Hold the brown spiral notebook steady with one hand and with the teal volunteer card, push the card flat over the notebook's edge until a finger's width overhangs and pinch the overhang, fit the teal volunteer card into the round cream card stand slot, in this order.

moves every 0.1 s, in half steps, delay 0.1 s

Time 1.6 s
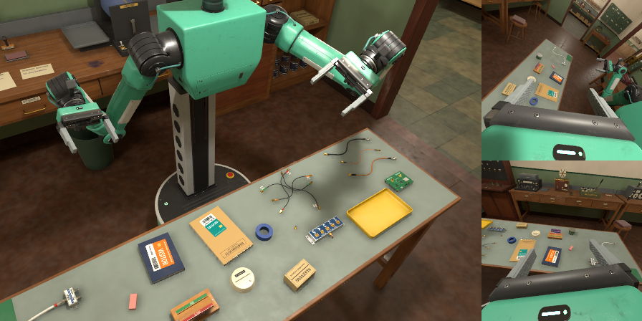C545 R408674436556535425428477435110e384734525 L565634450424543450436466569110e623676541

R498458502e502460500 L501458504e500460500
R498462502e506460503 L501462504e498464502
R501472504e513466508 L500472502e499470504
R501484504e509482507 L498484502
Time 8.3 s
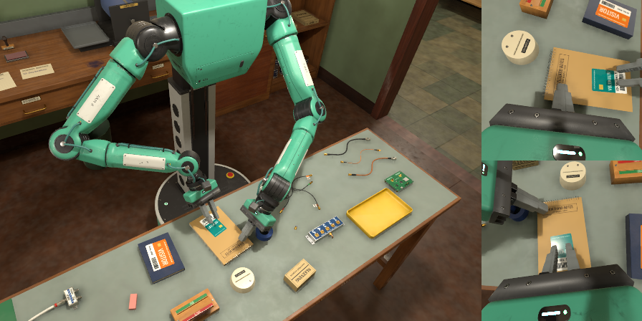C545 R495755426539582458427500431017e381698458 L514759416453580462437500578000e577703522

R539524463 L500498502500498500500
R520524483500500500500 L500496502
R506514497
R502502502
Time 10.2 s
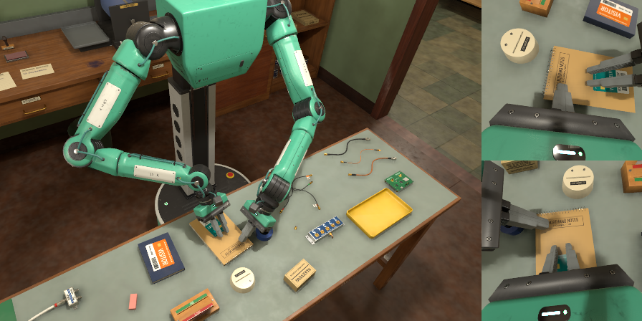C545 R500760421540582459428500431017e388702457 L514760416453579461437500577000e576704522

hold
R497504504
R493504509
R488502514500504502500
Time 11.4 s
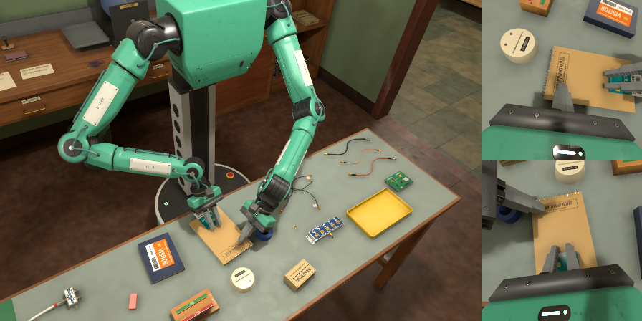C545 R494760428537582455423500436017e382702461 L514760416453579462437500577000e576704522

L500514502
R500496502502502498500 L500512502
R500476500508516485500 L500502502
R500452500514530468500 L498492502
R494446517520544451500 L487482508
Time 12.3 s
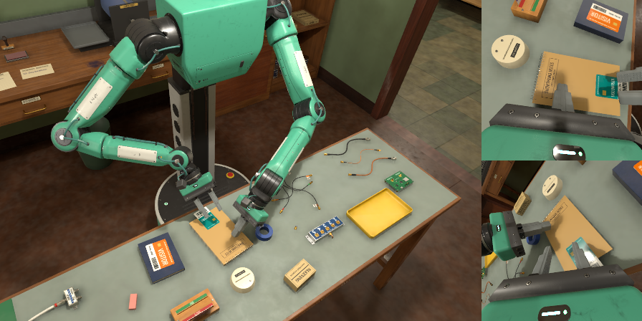C545 R490747436556565448420559489064e369706485 L504756420454580462437500578000e575705522

R465478543526560434522 L426504536
R463490537522556439500 L447510527
R465504527519550447500 L470520520
R476522513515536462500 L491520509
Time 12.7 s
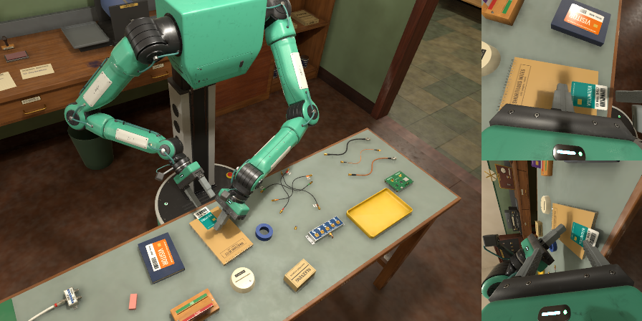C545 R482745444558550435457586528086e369713524 L492759426454580462437500578000e571708523

R486530502509524475500 L498514502
R494520499502512488500 L500508500
R496508501
hold
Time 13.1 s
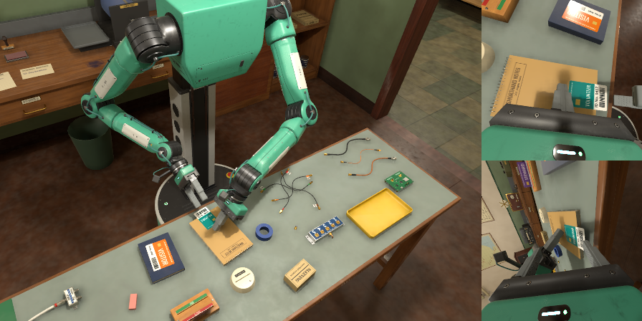C545 R480749444556545431471589535086e374715536 L492760426454580462437500578000e570708523

hold
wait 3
R502498500
hold
hold
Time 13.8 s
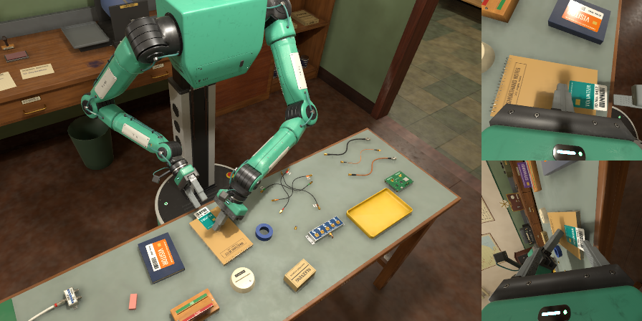C545 R480749444556546431471589535086e374716536 L492760426454580462437500578000e570708523

hold
R502516498500498500500
R501528496
R501522496502498500500
R504506497
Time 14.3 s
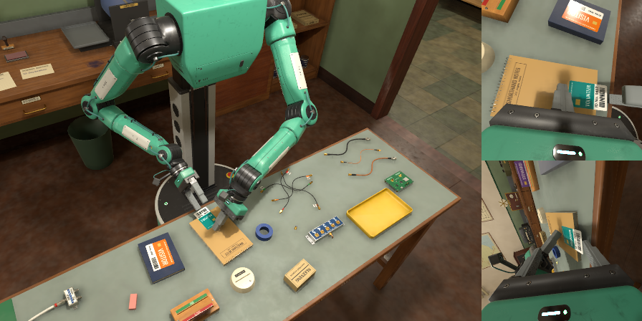C545 R480753443557546431471589535085e374716535 L492760426454580462437500578000e570708523

R509504491
R514504484500500498460
R514504486498500498460
R509500493498500498460
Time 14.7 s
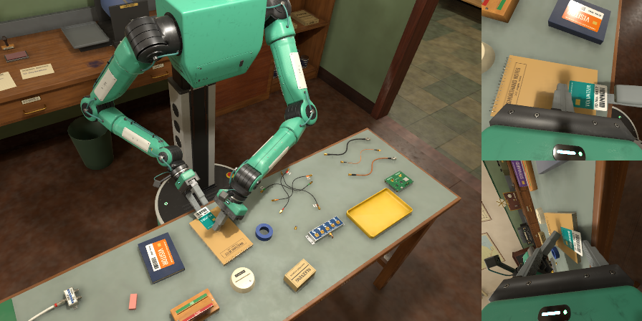C545 R482754441557546432471589536062e376718532 L492760426454580462437500578000e570708523

R500498502500500500460
R498496502500500500468
R498498502
hold
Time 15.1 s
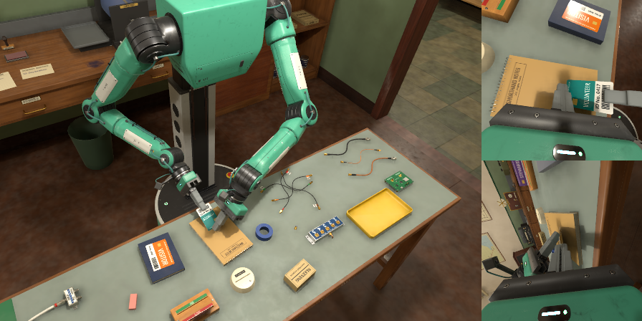C545 R482754441557546432471589535000e376718532 L492760426454580462437500578000e570708523

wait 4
R500500502
hold
hold
hold
R491486511 L519474508
R484474520 L541442517
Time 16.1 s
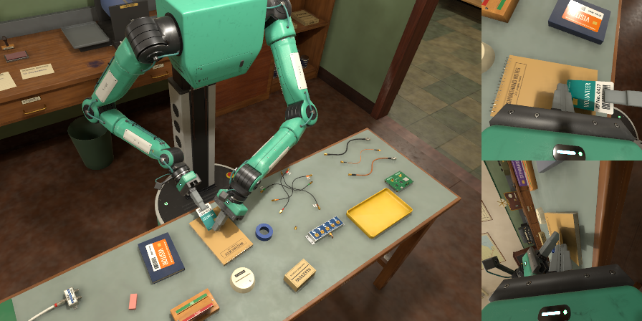C545 R482754441557546432471589535000e375717533 L492759426454580462437500578000e572708524

R485468522 L560428539
R492464513500500500500 L571438567
R508454487511500507500 L578454585
R525446458522500513500e501512371 L578466589
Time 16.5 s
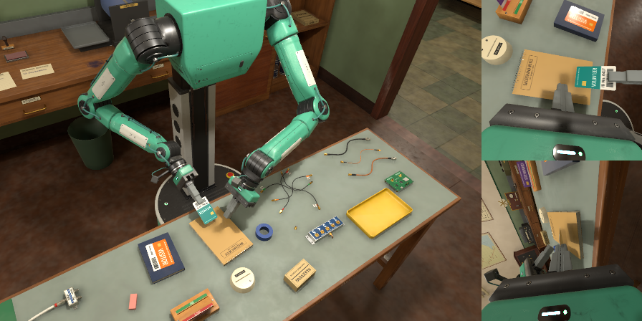C545 R479747444557547432470588537000e371714529 L505746436454580462437501578000e589706534

R540448432531502520500 L573476583
R548458421535502524500 L562478577
R551468413535500524500 L549482562
R553474408535500524500e606512339 L536486546
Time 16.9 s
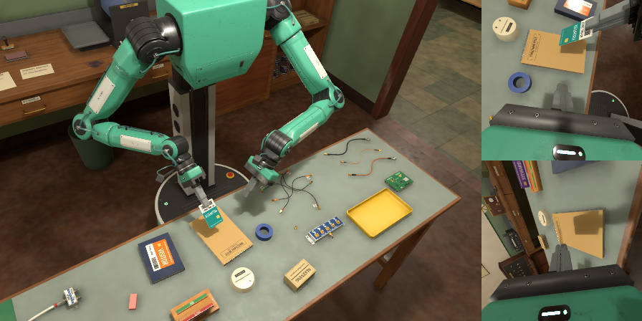C545 R488737429548569445459573556000e382719492 L520741453454580462437501578000e603704549

R553478408535502524500e620504357 L520492526
R553480410535502524500e624492371
R553480408535502524500e628478380
R555482408533502522500e627466393
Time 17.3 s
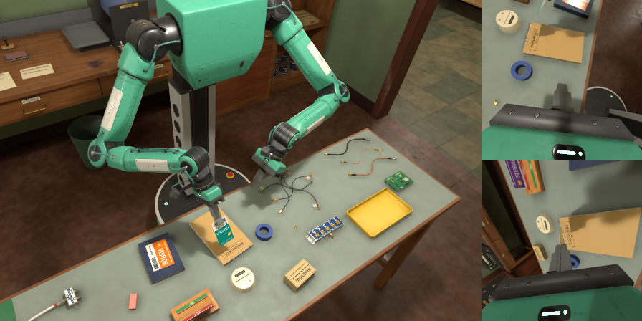C545 R500733408533588466450547572000e408717464 L524740457454580462437501578000e605703552

R555484408533502522500e628454402
R553488410533502522500e630444412
R548502421531502520500 L501498504
R540520432529502518500
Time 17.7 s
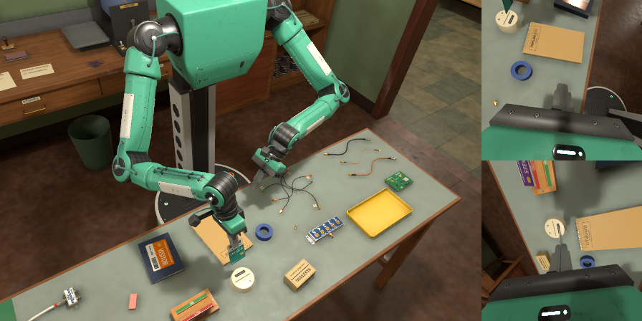C545 R511731388518598490445518582000e434706445 L524740457454580462437500578000e605703552

R525534456522502515500
R512536480513502510500
R501524494
R498508500
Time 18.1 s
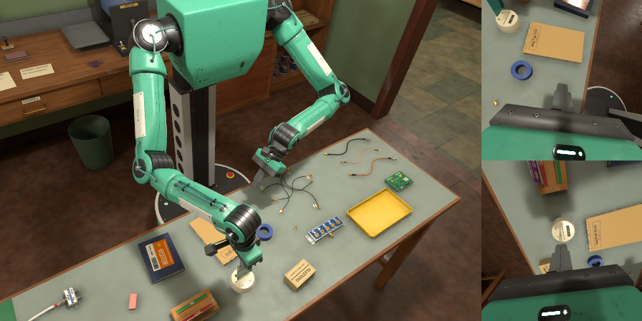C545 R516738380508600506445500583000e445700440 L524740457454580462437500578000e605703552

hold
hold
R500498502500500500500
hold
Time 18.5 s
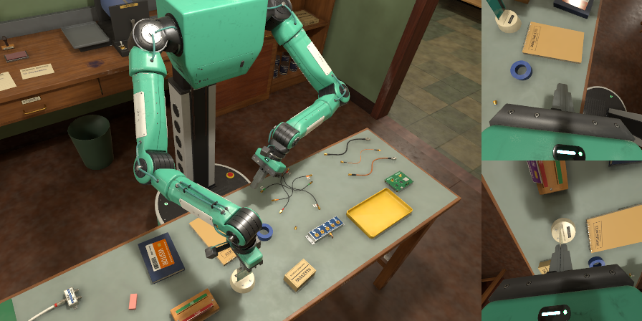C545 R516739380508600505445500584000e445700441 L524740457454580462437500578000e605703552

R498500502
R499502504
R499504506
R499504508
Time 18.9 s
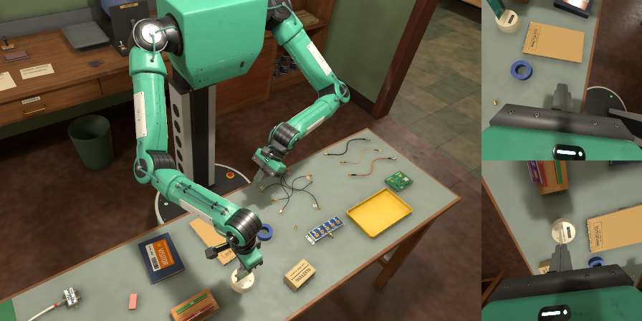C545 R516739380508600505445500584000e445701441 L524740457454580462437500578000e605703552

R499504506
R501504504
R500506502
R500506502
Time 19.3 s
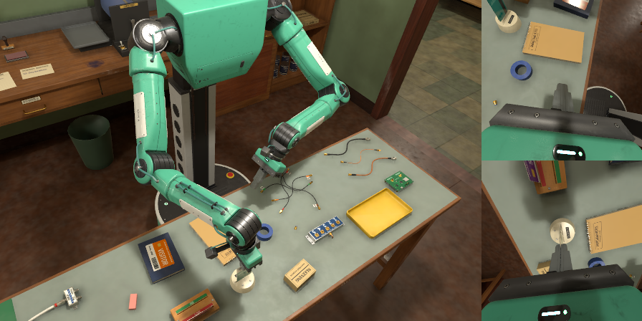C545 R516741381508600505445500584000e445701441 L524740457454580462437500578000e605703552

R498506502
R500498502
hold
hold
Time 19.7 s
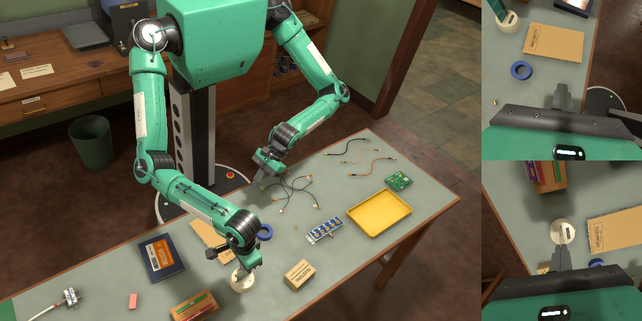C545 R516741381508600505445500584000e445701441 L524740457454580462437500578000e605703552

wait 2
R498498502
hold
R499498504
hold
R497500504
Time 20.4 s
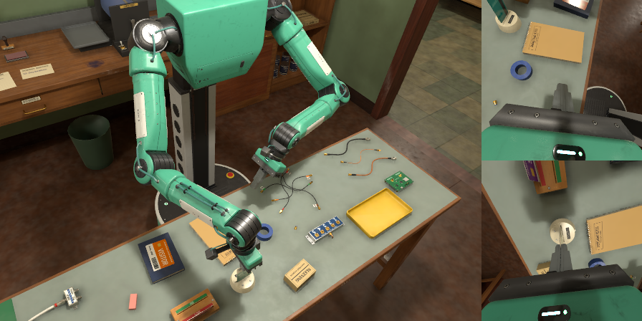C545 R516741381508600505445500584000e445701442 L524740457454580462437500578000e605703552

R497500506
R497502506500500502500
R497502506
hold
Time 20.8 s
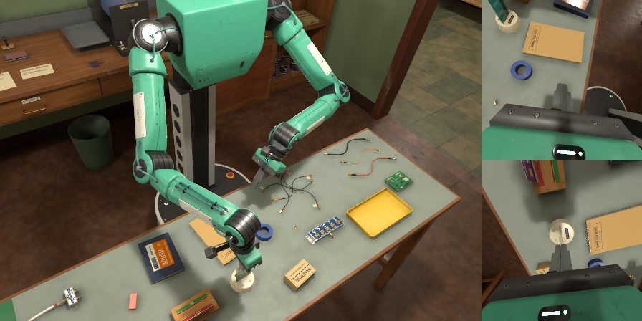C545 R516742382508600505445500583000e444702442 L524740457454580462437500578000e605703552

R497496506
R497498504
R496500501
R496500499
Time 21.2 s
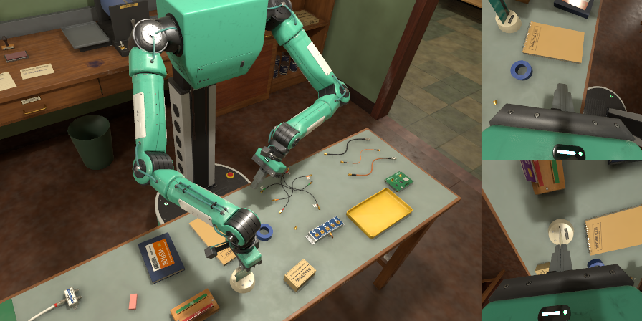C545 R515742382508600505445501583000e443702442 L524740457454580462437500578000e605703552

R498500498
R498500498
R496502499
R494502497
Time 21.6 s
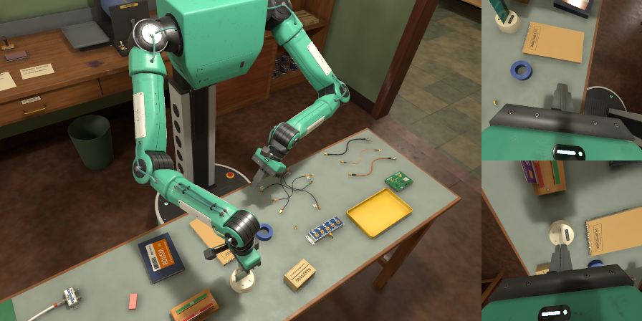C545 R515742381508600505445500583000e444702442 L524740457454580462437500578000e605703552

R492502497
R496500501499500504500
R503498504495500509500
R507498507491500511500
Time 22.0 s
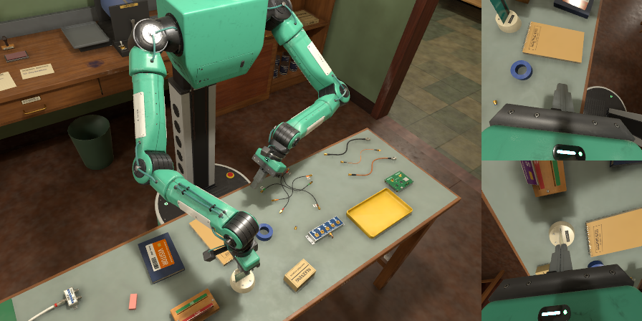C545 R515743381507600505445499583000e444702442 L524740457454580462437500578000e605703552

R509498509491500511500
R507498507495500507500
R505498505
hold
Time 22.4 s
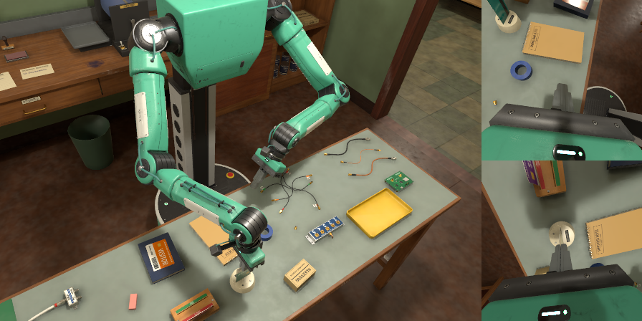C545 R516743382500600500445500583000e446701442 L524740457454580462437500578000e605703552

R501498504500500500500
hold
R501500504
R501504504
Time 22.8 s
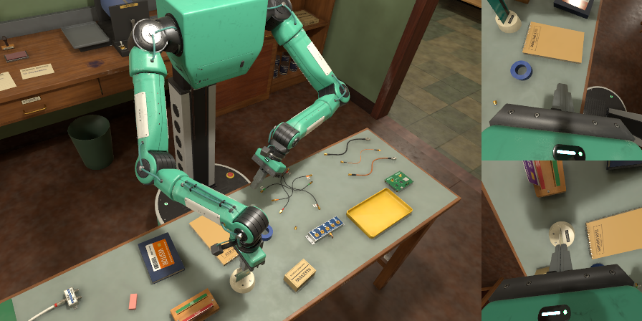C545 R516743382499600500445500583000e446701442 L524740457454580462437500578000e605703552

R501508504
R500508502
R500506502
R500506502
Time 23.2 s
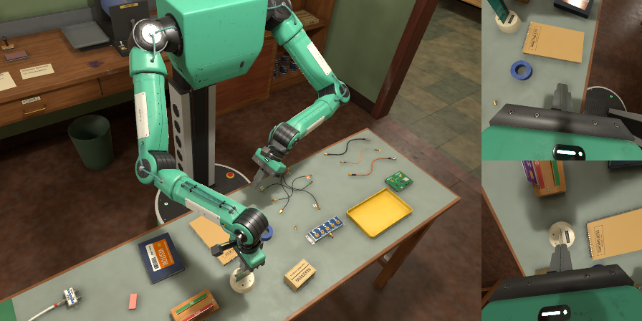C545 R516745382500600500445500583000e446702442 L524740457454580462437500578000e605703552

R501506504
R500498502
hold
R500498502
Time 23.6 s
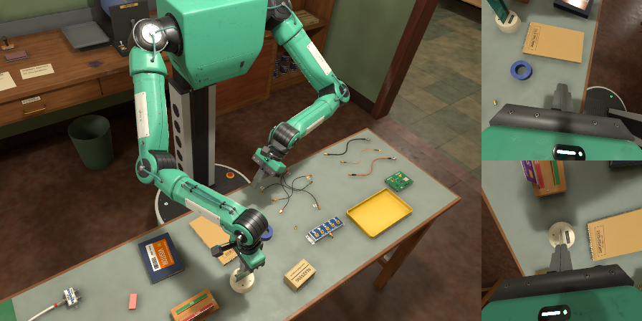C545 R516745382499600500445500583000e446702442 L524740457454580462437500578000e605703552

hold
hold
hold
R501498504500500500525
hold
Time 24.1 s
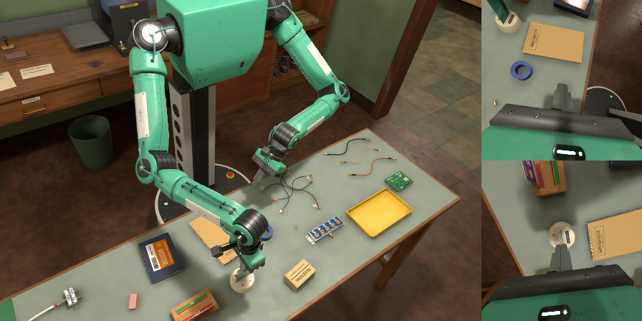C545 R516745382499600500445499583010e446702442 L524740457454580462437500578000e605703552

hold
hold
R498496502500500500520
R498476502
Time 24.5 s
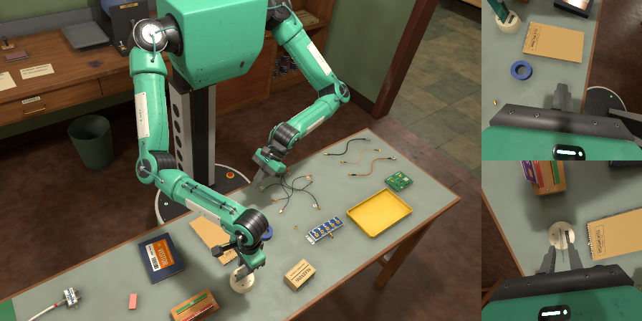C545 R516745382499600500445499583045e446702442 L524740457454580462437500578000e605703552

R498450502498500498500
R490428517491500493500
R475420538485500490500
R457436560474500483500
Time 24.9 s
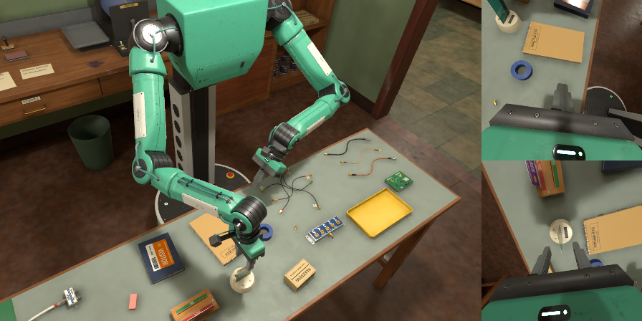C545 R514732385504600494445507583045e440703442 L524740457454580462437500578000e605703552

R446460580464500474500
R444476584462500473500
R448478579465500476500e392540569
R460484564471498482500
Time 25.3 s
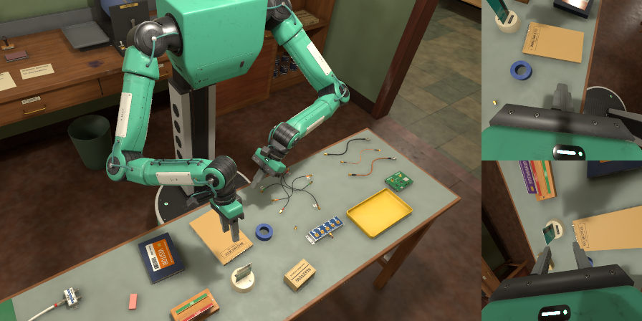C545 R503725402521592467449539577045e415713455 L524740457454580462437500578000e605703552

R472488546480498486500
R484492528489500491500
hold
hold
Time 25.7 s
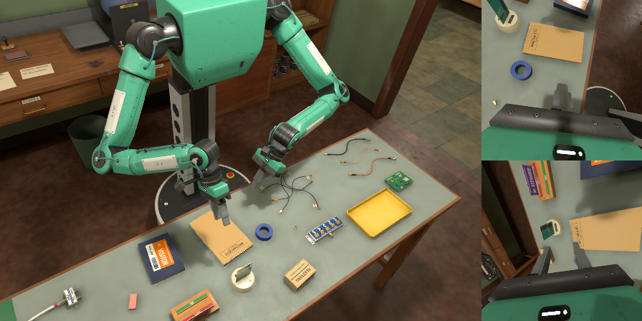C545 R499723408528587458452550572045e405715461 L524740457454580462437500578000e605703552

hold
hold
hold
hold
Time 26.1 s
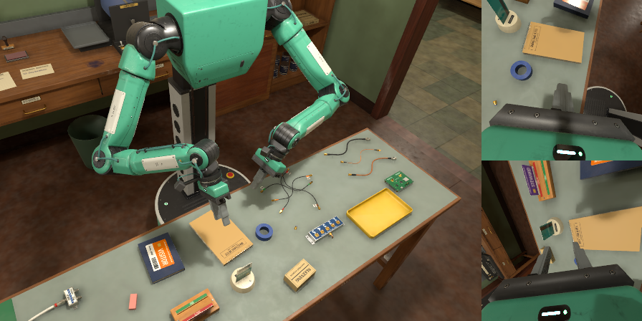C545 R499723408528587459452550572045e405715461 L524740457454580462437500578000e605703552

hold
hold
hold
hold
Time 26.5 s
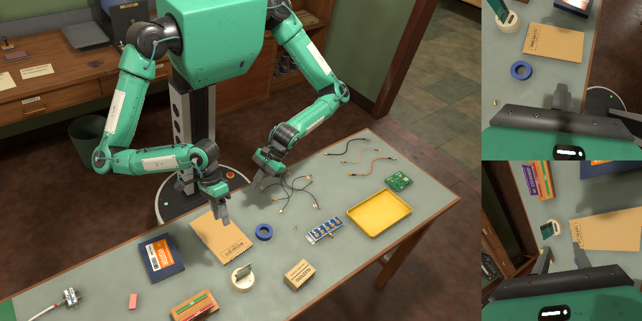C545 R499723408528587459452550572045e405715461 L524740457454580462437500578000e605703552

hold
hold
hold
hold
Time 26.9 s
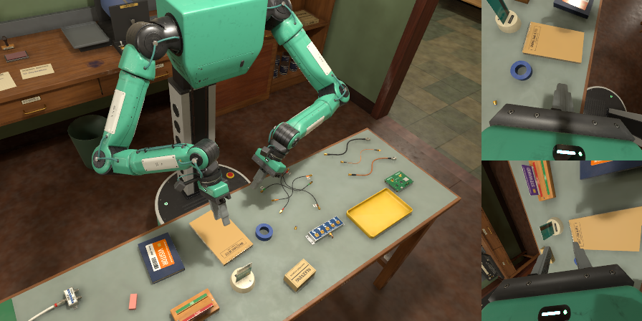C545 R499723408528587459452550572045e405715461 L524740457454580462437500578000e605703552

done
